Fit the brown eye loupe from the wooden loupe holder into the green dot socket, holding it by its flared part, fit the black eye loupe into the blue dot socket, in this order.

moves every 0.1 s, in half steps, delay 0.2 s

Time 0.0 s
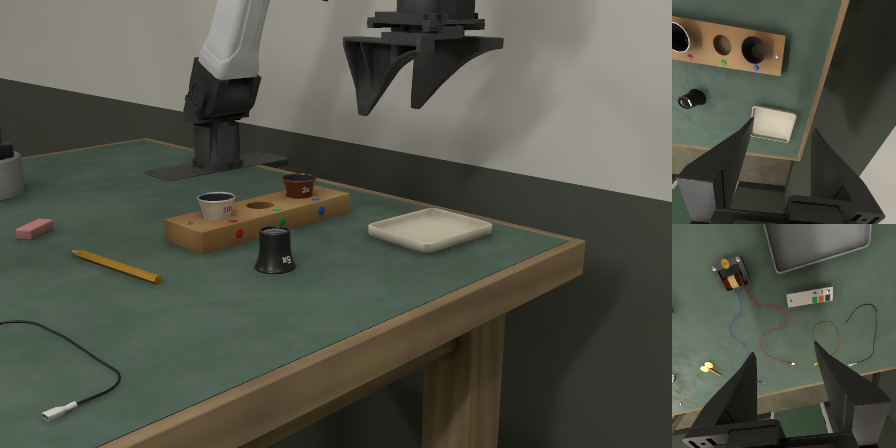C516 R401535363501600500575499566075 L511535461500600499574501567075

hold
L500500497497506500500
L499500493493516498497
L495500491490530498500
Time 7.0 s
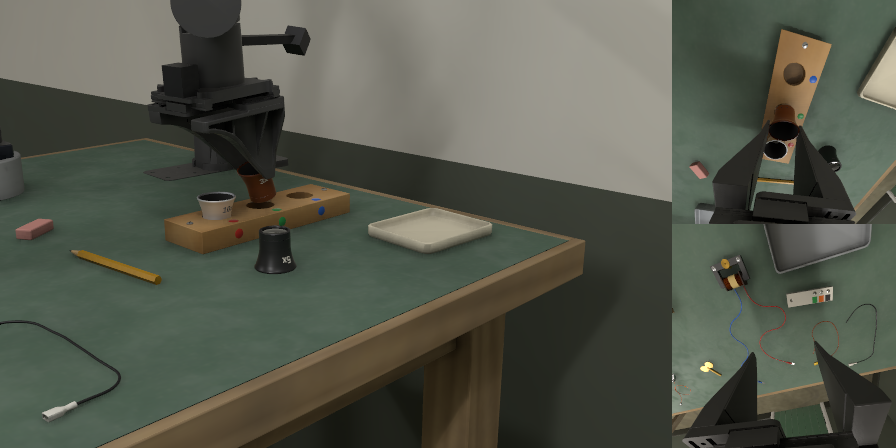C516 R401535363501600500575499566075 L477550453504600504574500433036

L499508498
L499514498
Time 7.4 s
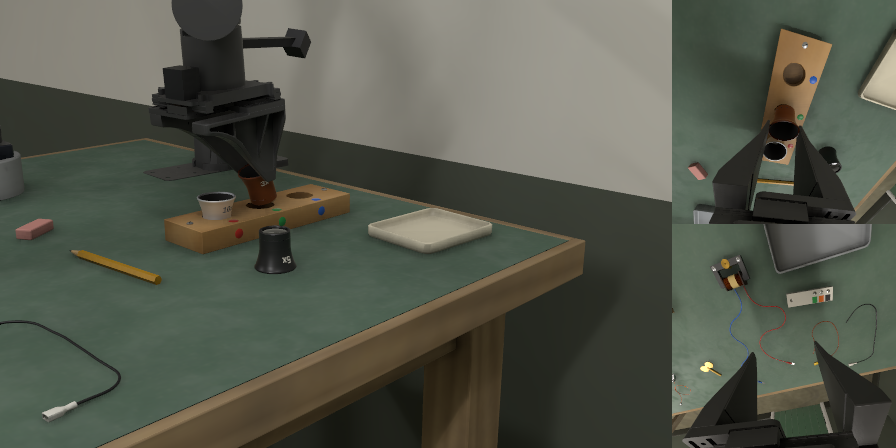C516 R401535363501600500575499566075 L477551453504600504574500433036

L490510485496498501500
L486508480495498504500
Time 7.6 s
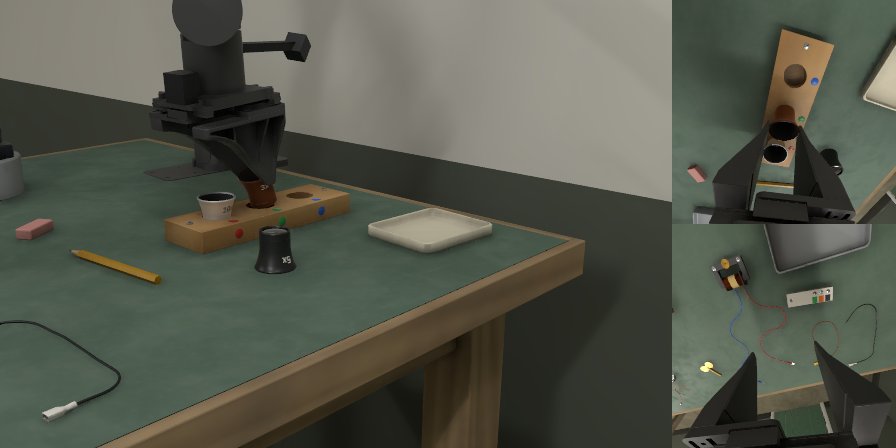C516 R401535363501600500575499566075 L476552453504600504574500432036

L485506479491500508500
L489504478482502512500
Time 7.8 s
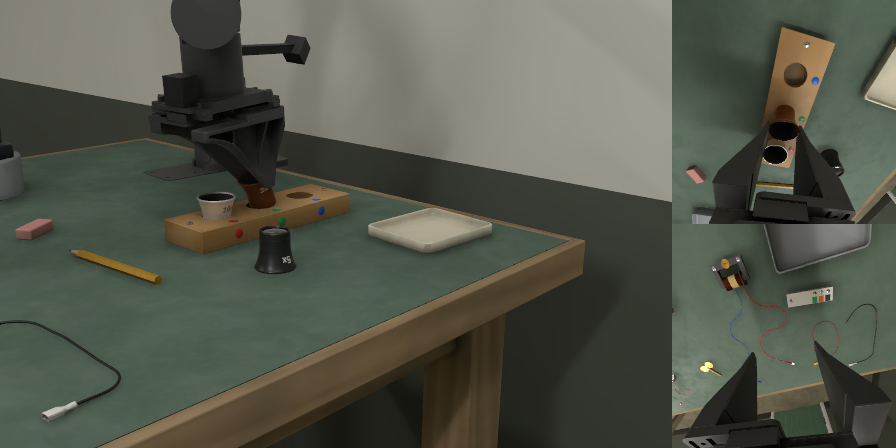C516 R401535363501600500575499566075 L476553452504600504574500432036

L492504478474504519500
L492504478465506526500
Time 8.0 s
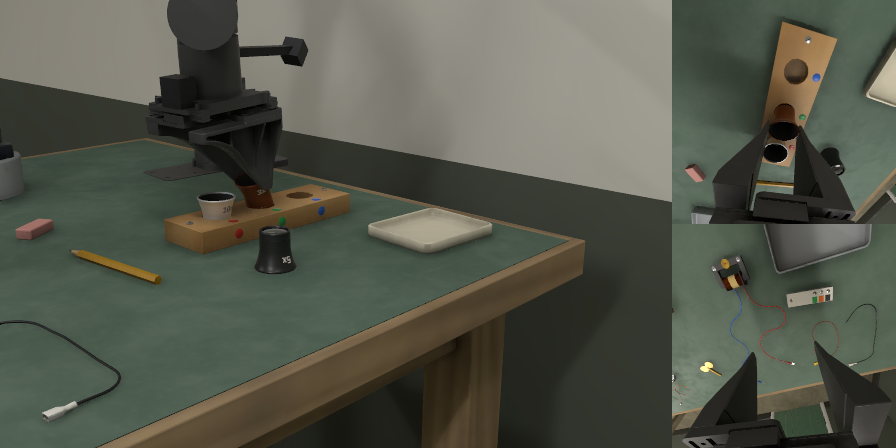C516 R401535363501600500575499566075 L476553452503600503574500433036

L493504479459508531500
L497506487459506531500
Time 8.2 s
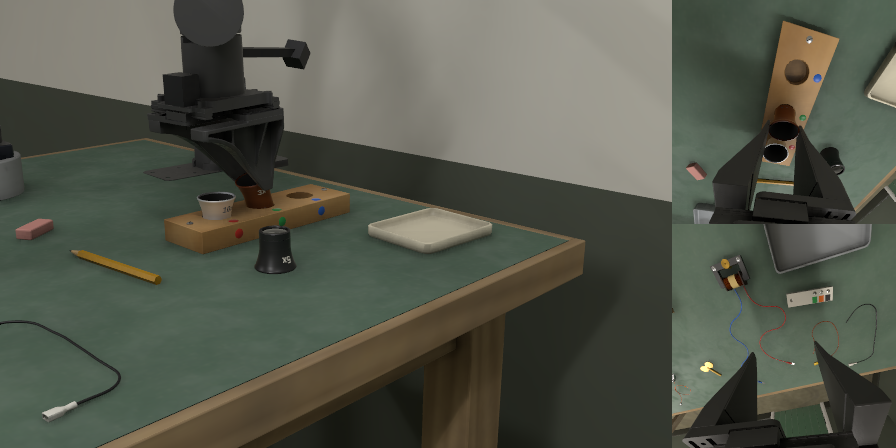C516 R401535363501600500575499566075 L476553452499600498574499433036

L502506493463504528500
L499504493472504520500
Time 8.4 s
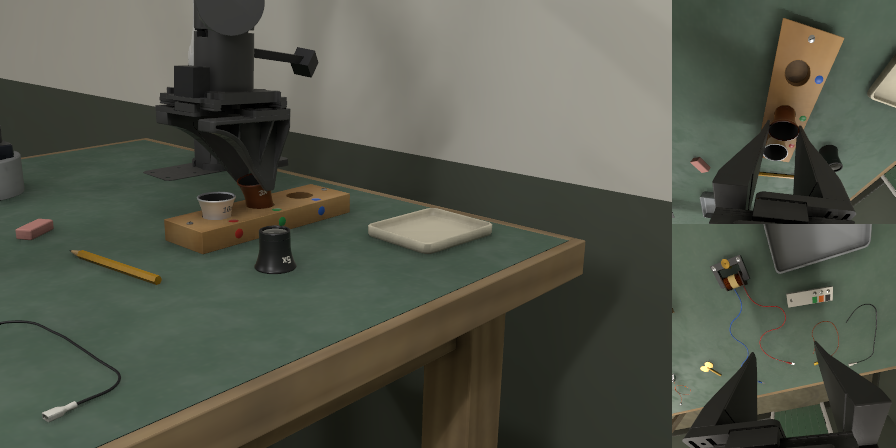C516 R401535363501600500575499566075 L476553453492599489574498433036

L498500491
hold
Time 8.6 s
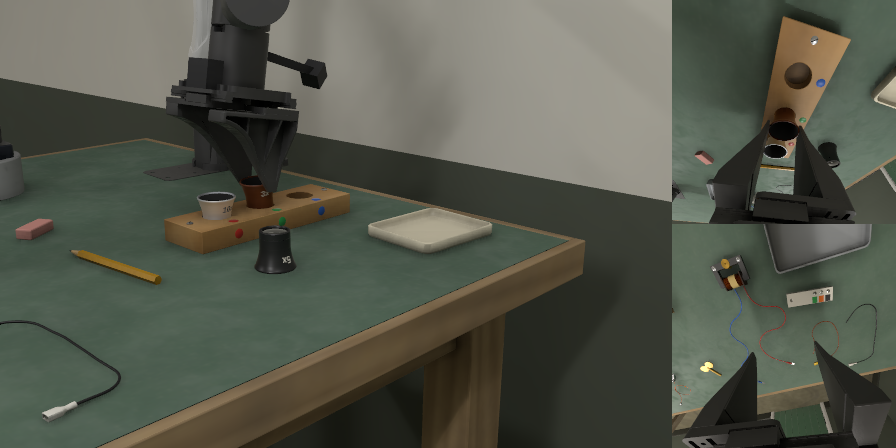C516 R401535363501600500575499566075 L477554453487597482575498433036

L497498490
hold
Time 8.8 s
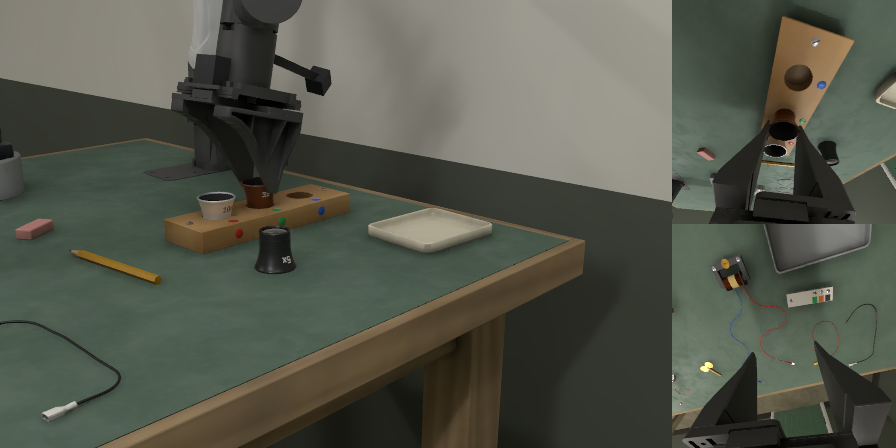C516 R401535363501600500575499566075 L477554453485597479574497433036

L498502491
L498504491493502504500
L499506493
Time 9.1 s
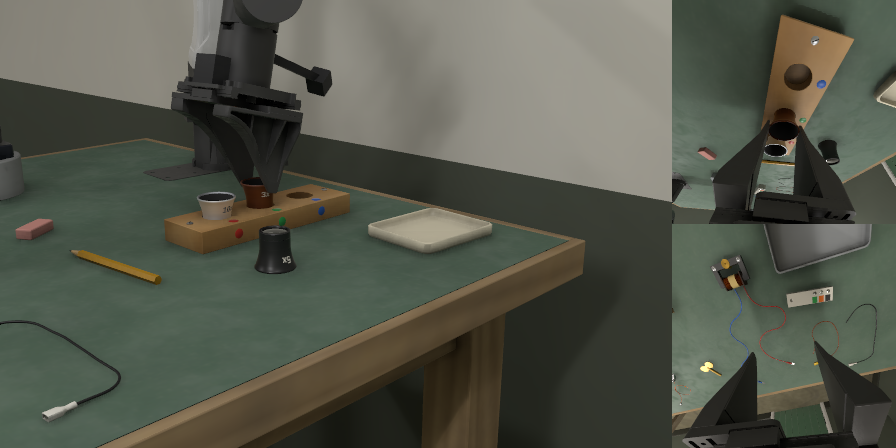C516 R401535363501600500575499566075 L477554453485597479574497433036

L499506493491500505512
L499504493
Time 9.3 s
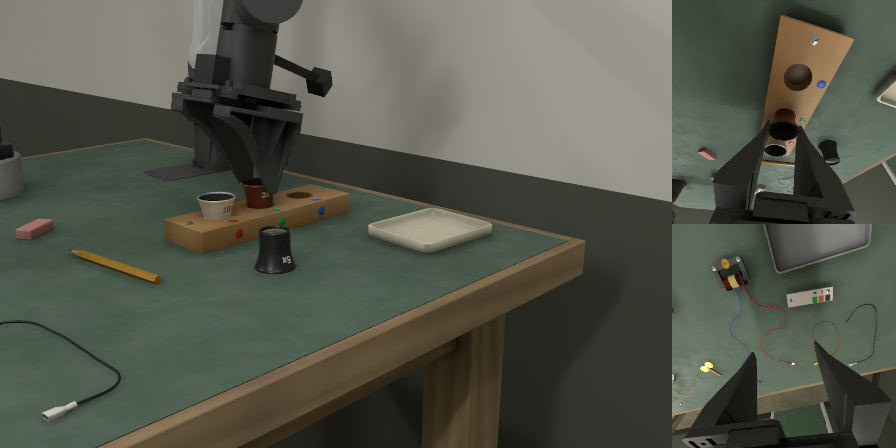C516 R401535363501600500575499566075 L477555453484597479574497433036

hold
hold
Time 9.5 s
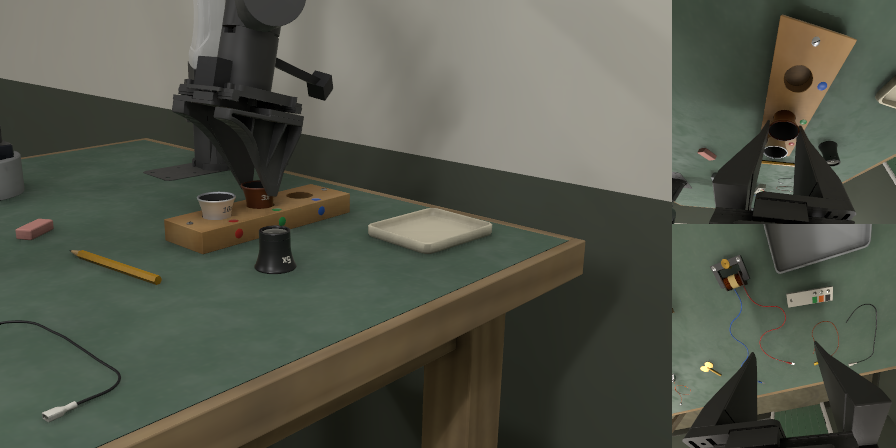C516 R401535363501600500575499566075 L477555453484596478574497433048

hold
hold
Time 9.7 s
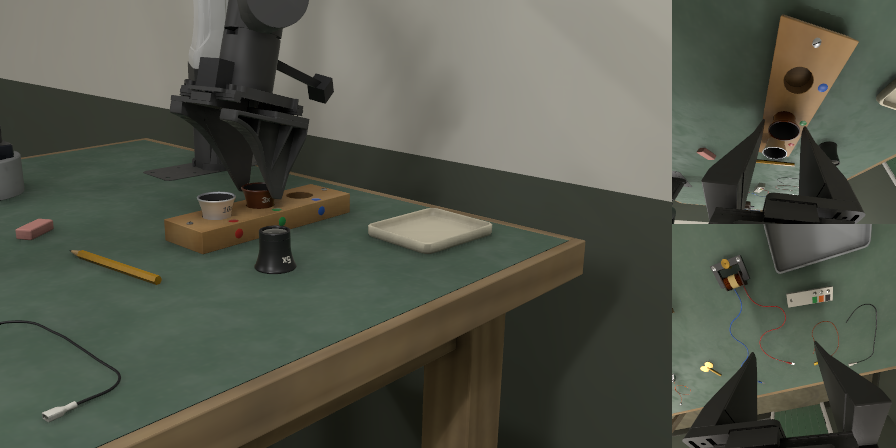C516 R401535363501600500575499566075 L477555453483596477575497433048

hold
L496488501500502503500
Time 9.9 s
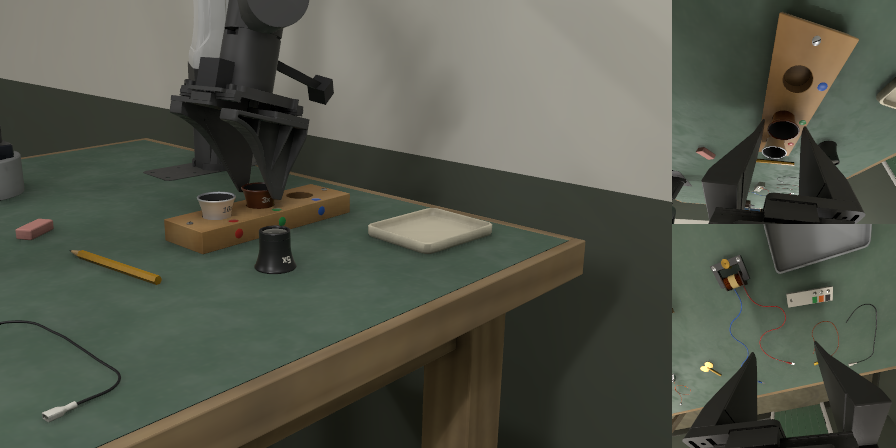C516 R401535363501600500575499566075 L477555453483596477574497433048

L493474504499502506504
L495460491492502509500
L497454474484502516507
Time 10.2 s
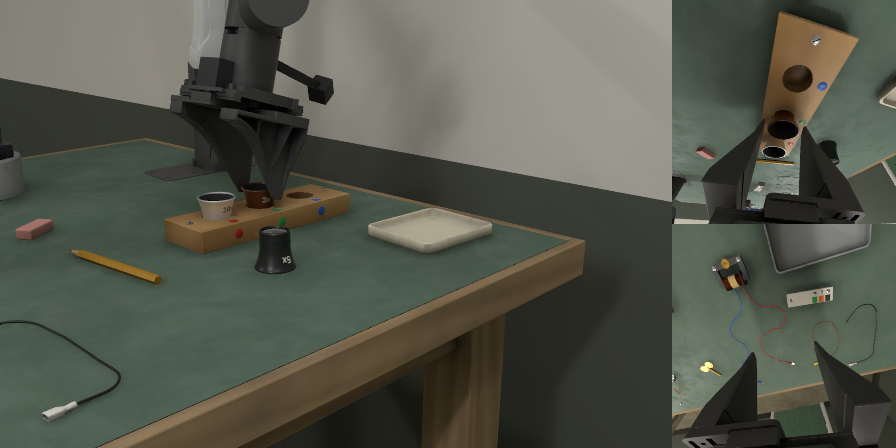C516 R401535363501600500575499566075 L477555452483596476574496433052

L503462451474500522500
L510474430463498528500
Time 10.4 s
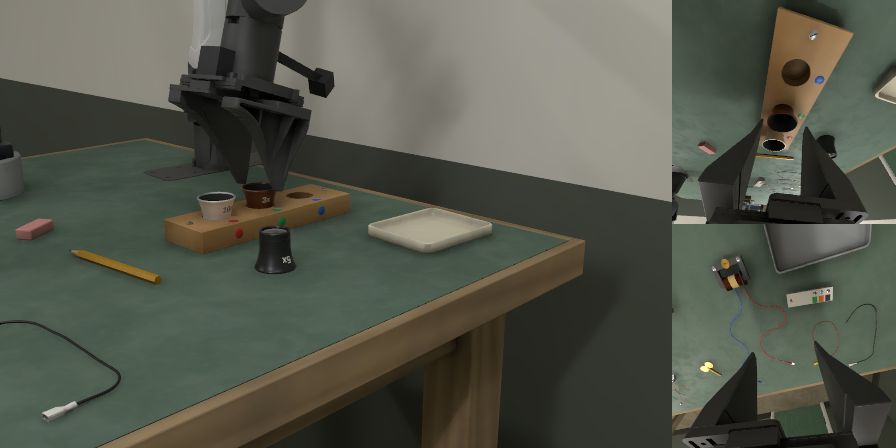C516 R401535363501600500575499566075 L478550450481594472575496434059

L515484415455498534500
L521488405450496536500
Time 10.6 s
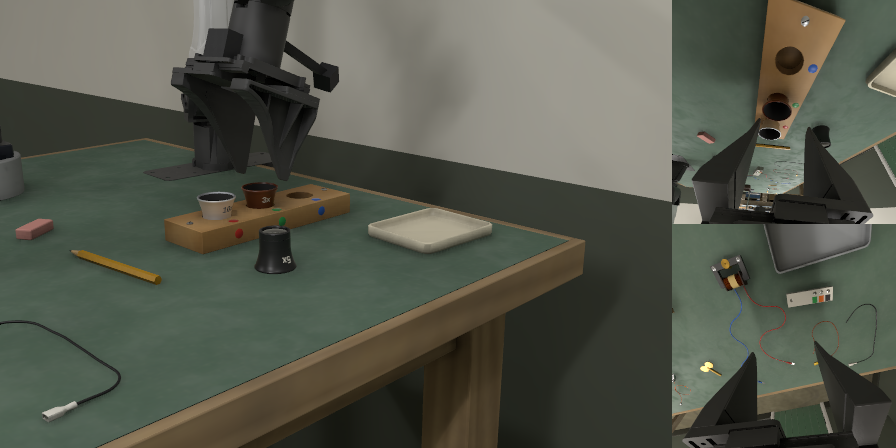C516 R401535363501600500575499566075 L479549447476591466577496436059

L522486401446494539500
L521482403445494540500
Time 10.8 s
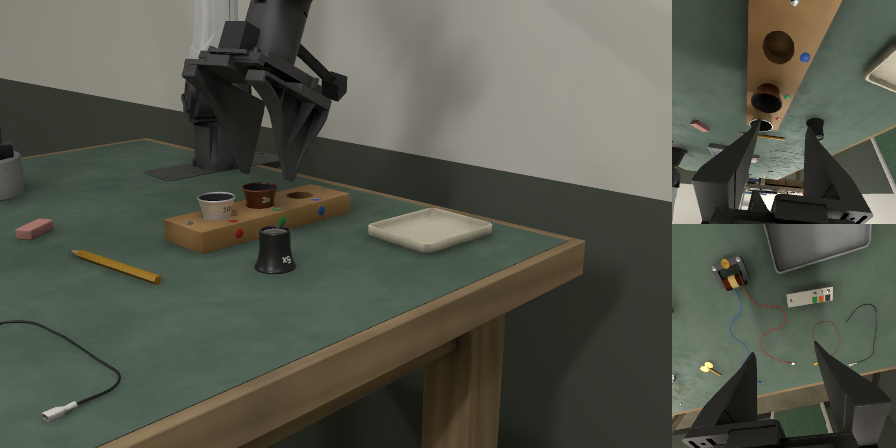C516 R401535363501600500575499566075 L481549443472587459578496438059

L523482406446492539500
L523484411448492538500
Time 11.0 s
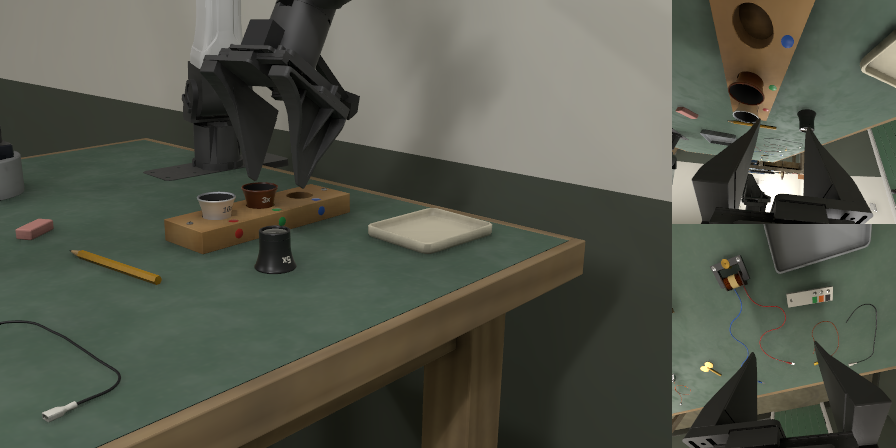C516 R401535363501600500575499566075 L483549438466579449580496440059

L516496422457494530500
L508508434468496524500
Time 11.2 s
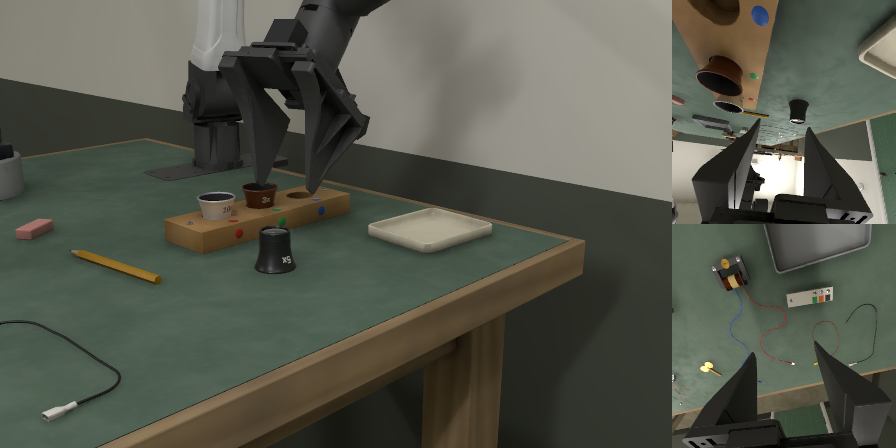C516 R401535363501600500575499566075 L486549432461570440582497443059

L499516452479498515500
L495522468489500509500
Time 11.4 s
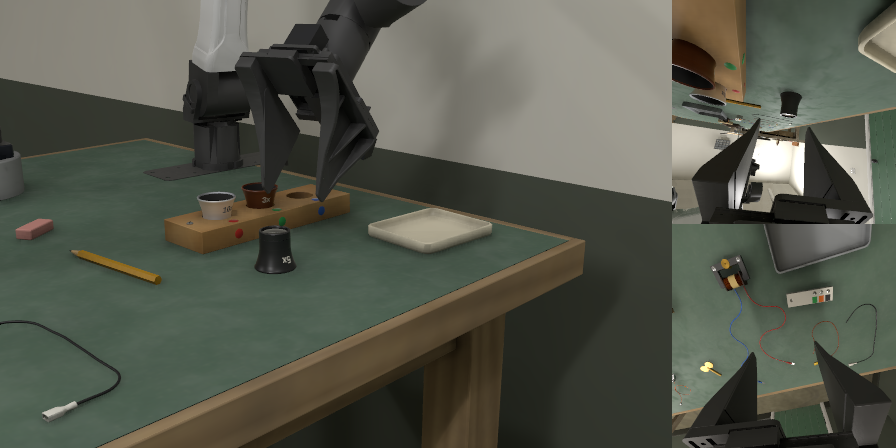C516 R401535363501600500575499566075 L487550428458563434583498445059

L493516482
hold
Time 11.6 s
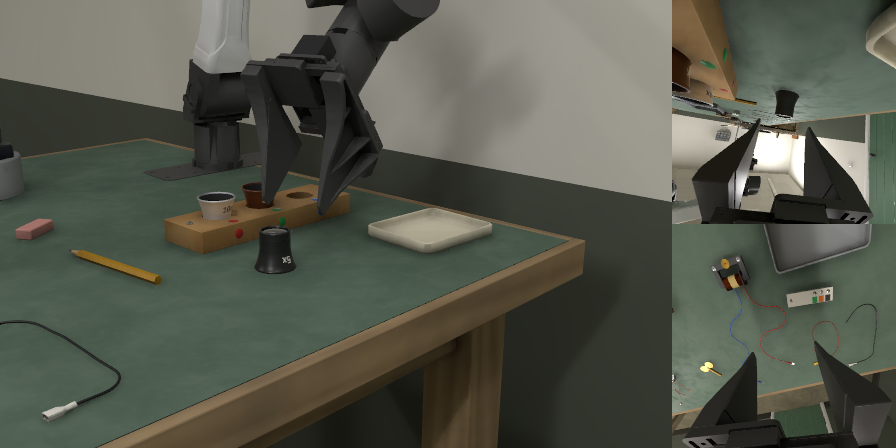C516 R401535363501600500575499566075 L487552425456559432584498445059

hold
hold
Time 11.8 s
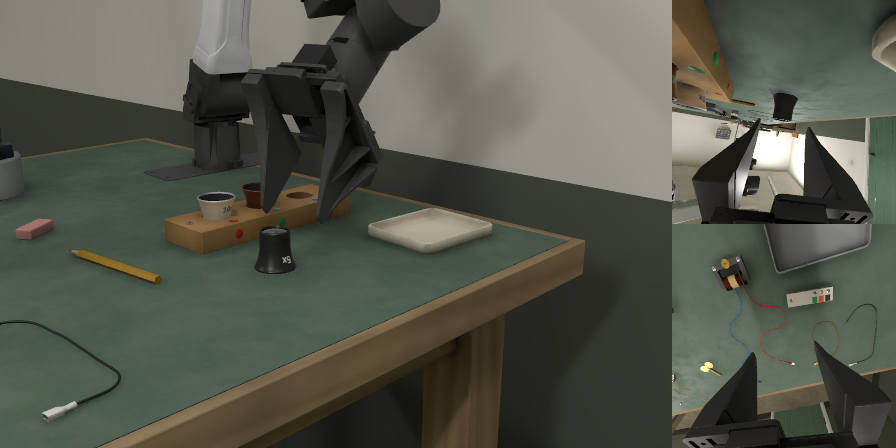C516 R401535363501600500575499566075 L486553425456559432583498445059

L497504487498498501500
L493512479497498500500
L488520473
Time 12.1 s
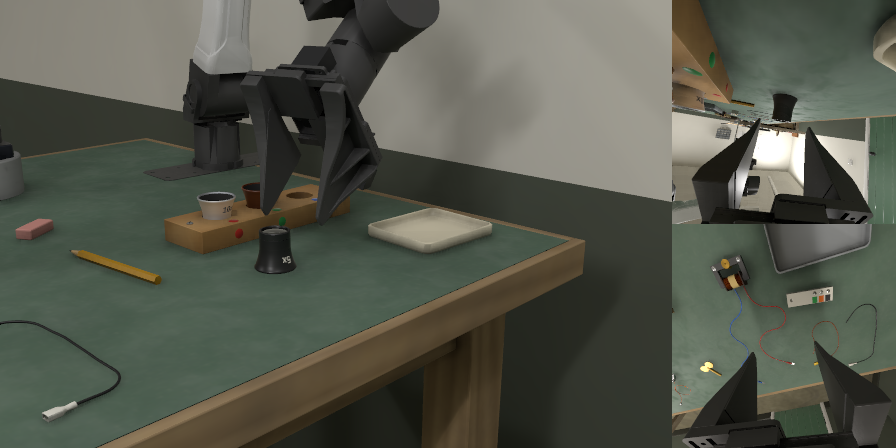C516 R401535363501600500575499566075 L486553424456559432584498445059

L486526470
L487528475500498500500
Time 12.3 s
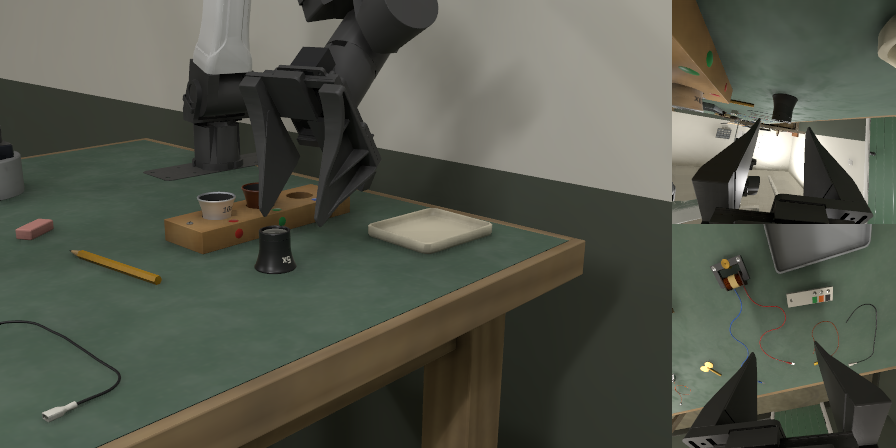C516 R401535363501600500575499566075 L485554423456558432583498445059

L488528479
hold
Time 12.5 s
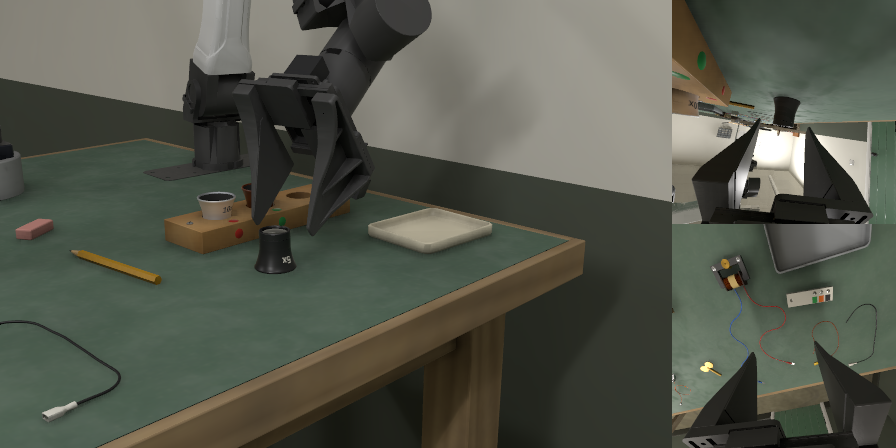C516 R401535363501600500575499566075 L484556422455558432583499444059

hold
L502506493
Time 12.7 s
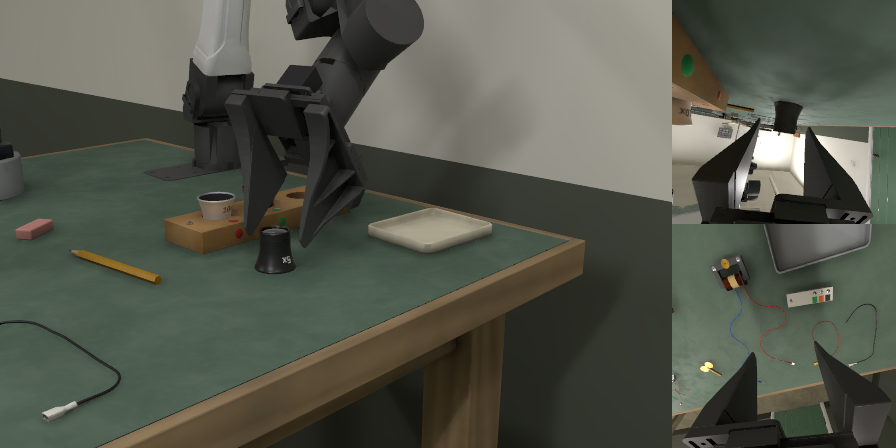C516 R401535363501600500575499566075 L482558420455558432583499444059

L503504495499498498460
L503504497500498500460
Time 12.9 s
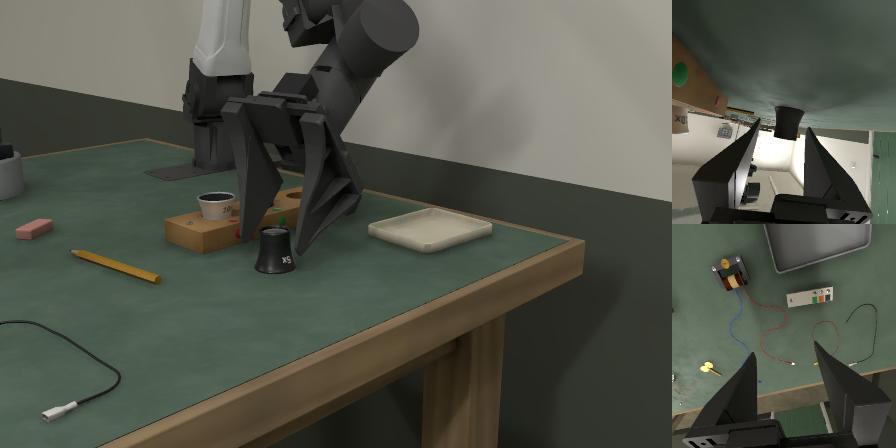C516 R401535363501600500575499566075 L482558420455558432583499444059

L503504497500498500460
L503504497500498500467
